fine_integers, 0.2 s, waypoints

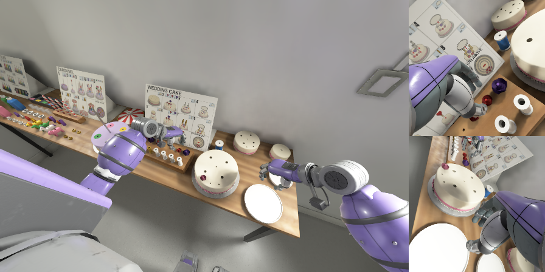R 385 -132 138, 0 0 -100, 50 86 0, 38, tips 15 21 124, 24 73 125, 6 73 125, -10 40 66. L 447 296 99, 0 0 -100, -93 37 0, 35, tips 15 -21 124, 24 -72 125, 7 -72 125, -10 -40 66. Base. Head 20 48. Camera 99 27 636, 63 23 -74, 34 -94 0
38496,-13196,13792,-8205,-30295,-17,3756,1533,2060,12419,2358,7297,12534,609,7336,12515,-1018,4018,6627,44736,29576,9905,-17636,25955,28,3537,1483,-2149,12414,2351,-7200,12529,652,-7172,12510,-986,-4026,6586,0,0,0,3507,8393

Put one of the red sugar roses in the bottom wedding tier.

38504,-13188,13786,-8204,-30293,-17,3799,1546,2061,12416,2369,7284,12498,607,7316,12524,-970,4016,6624,44737,29577,9705,-17641,25944,28,3563,1468,-2141,12414,2354,-7196,12531,650,-7127,12507,-991,-4092,6509,-3,12,0,3500,8391
